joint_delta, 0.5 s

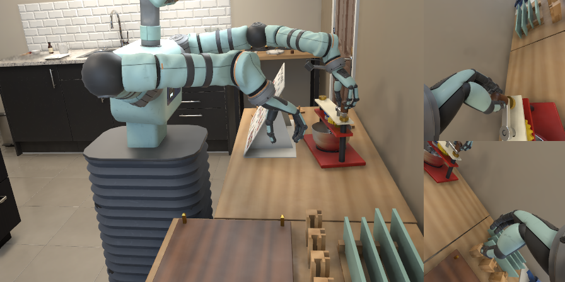R joints 52 107 -43 120 105 -57 42, 450 -369 252, 0 0 -100, 98 20 0, 39, tips 12 13 104, 20 65 105, 5 66 105. L joints 100 31 -86 57 116 -59 17, 645 5 216, 0 6 -100, -71 71 4, 15, tips 13 -22 105, 20 -48 106, 5 -51 106. Torso joints 264. Base. Camera 438 -1272 605, -17 92 -36, 99 15 -7

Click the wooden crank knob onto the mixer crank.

R500499500500500499501499t500500500i500500500m500500500 L496500500501496504499486t501487497i499506498m500506498 B500500500
